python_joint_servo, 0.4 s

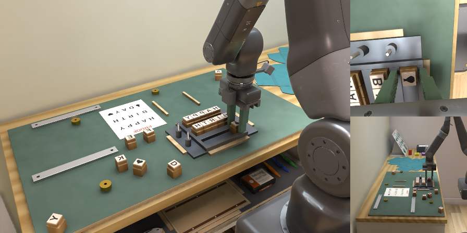R joints 2 35 113 0 32 87, 412 -79 49, 0 0 -100, -100 -1 0, 35. Torso joints 482. Base. Camera -143 423 528, 74 -42 -52, -51 -86 -3
arm.servo_j([0.037, 0.604, 1.976, -0.003, 0.561, 1.523])
arm.gripper.move(0.035)
torso.move(0.482)
base.move(0.000, 0.000, 0.000)

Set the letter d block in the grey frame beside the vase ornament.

arm.servo_j([-0.067, 0.468, 1.988, -0.002, 0.685, 1.369])
arm.gripper.move(0.042)
